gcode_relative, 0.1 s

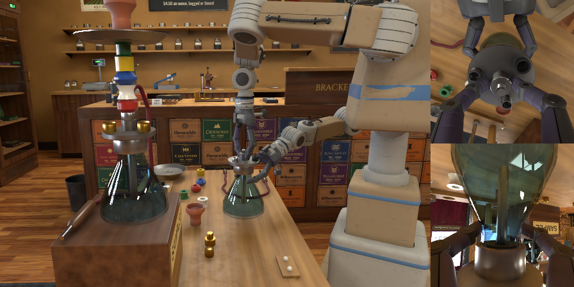R 402 140 120, 44 77 -46, -86 50 0, 49, tips 0 -34 146, 0 31 146. L 404 144 201, 0 0 -100, -86 52 0, 25, tips 0 20 148, 0 -22 148. Base. Camera -4 1048 462, 48 -85 -22, -87 -49 -1

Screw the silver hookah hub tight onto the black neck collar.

T1 G91 G1 X0.0 Y0.0 Z0.0 A0.0 B0.0 C0.0 S33.7
T2 G91 G1 X0.0 Y-0.4 Z0.3 A0.0 B0.0 C-1.2 S7.8
T2 M100 (thumb) 0.0 -13.2 -7.7
T2 M100 (index) 0.0 18.2 -12.6
